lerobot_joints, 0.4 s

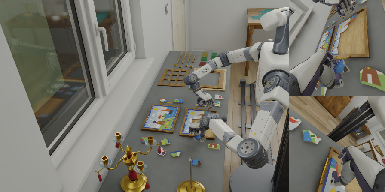R joints 58 37 -76 92 101 -94 -118, 417 -131 44, 3 15 -99, -98 20 0, 30, tips 16 16 107, 16 79 108, 6 43 72, -10 40 64, -22 39 56. L joints 37 62 -66 125 44 -48 9, 436 182 50, 13 9 -99, -60 80 0, 20, tips 17 -22 107, 17 -70 109, 6 -45 62, -10 -42 56, -22 -41 51. Torso joints 664. Base. Camera 313 1415 1126, 27 -81 -53, -96 -26 -9
{"right_j1.pos": 57.6, "right_j2.pos": 36.5, "right_j3.pos": -75.9, "right_j4.pos": 92.1, "right_j5.pos": 100.7, "right_j6.pos": -94.3, "right_j7.pos": -118.4, "right_grip.pos": 31, "right_thumb_x.pos": 15.8, "right_thumb_y.pos": 15.8, "right_thumb_z.pos": 107.0, "right_index_x.pos": 16.1, "right_index_y.pos": 78.6, "right_index_z.pos": 107.6, "right_middle_x.pos": 6.4, "right_middle_y.pos": 42.8, "right_middle_z.pos": 71.6, "right_ring_x.pos": -9.9, "right_ring_y.pos": 40.4, "right_ring_z.pos": 63.7, "right_little_x.pos": -21.6, "right_little_y.pos": 39.3, "right_little_z.pos": 56.2, "left_j1.pos": 37.5, "left_j2.pos": 62.3, "left_j3.pos": -65.6, "left_j4.pos": 124.6, "left_j5.pos": 43.7, "left_j6.pos": -47.9, "left_j7.pos": 8.7, "left_grip.pos": 21, "left_thumb_x.pos": 16.9, "left_thumb_y.pos": -21.9, "left_thumb_z.pos": 106.9, "left_index_x.pos": 16.8, "left_index_y.pos": -69.5, "left_index_z.pos": 108.5, "left_middle_x.pos": 6.4, "left_middle_y.pos": -44.6, "left_middle_z.pos": 62.5, "left_ring_x.pos": -10.1, "left_ring_y.pos": -42.3, "left_ring_z.pos": 56.1, "left_little_x.pos": -21.9, "left_little_y.pos": -41.4, "left_little_z.pos": 51.3, "t1.pos": 664.0, "forward.pos": 0.0, "left.pos": 0.0, "turn_left.pos": 0.0}

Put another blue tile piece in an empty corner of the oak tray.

{"right_j1.pos": 57.5, "right_j2.pos": 43.2, "right_j3.pos": -70.1, "right_j4.pos": 81.6, "right_j5.pos": 105.4, "right_j6.pos": -84.2, "right_j7.pos": -103.5, "right_grip.pos": 31, "right_thumb_x.pos": 15.7, "right_thumb_y.pos": 15.6, "right_thumb_z.pos": 106.9, "right_index_x.pos": 16.1, "right_index_y.pos": 78.6, "right_index_z.pos": 107.6, "right_middle_x.pos": 6.4, "right_middle_y.pos": 43.6, "right_middle_z.pos": 73.9, "right_ring_x.pos": -9.9, "right_ring_y.pos": 40.0, "right_ring_z.pos": 66.2, "right_little_x.pos": -21.6, "right_little_y.pos": 39.4, "right_little_z.pos": 59.6, "left_j1.pos": 50.8, "left_j2.pos": 48.8, "left_j3.pos": -76.0, "left_j4.pos": 115.1, "left_j5.pos": 77.6, "left_j6.pos": -51.1, "left_j7.pos": -43.3, "left_grip.pos": 5, "left_thumb_x.pos": 16.9, "left_thumb_y.pos": -32.5, "left_thumb_z.pos": 102.8, "left_index_x.pos": 18.9, "left_index_y.pos": -56.4, "left_index_z.pos": 102.9, "left_middle_x.pos": 6.4, "left_middle_y.pos": -44.6, "left_middle_z.pos": 62.4, "left_ring_x.pos": -10.6, "left_ring_y.pos": -41.9, "left_ring_z.pos": 56.6, "left_little_x.pos": -21.3, "left_little_y.pos": -40.7, "left_little_z.pos": 52.0, "t1.pos": 664.1, "forward.pos": -0.1, "left.pos": 0.0, "turn_left.pos": 0.0}
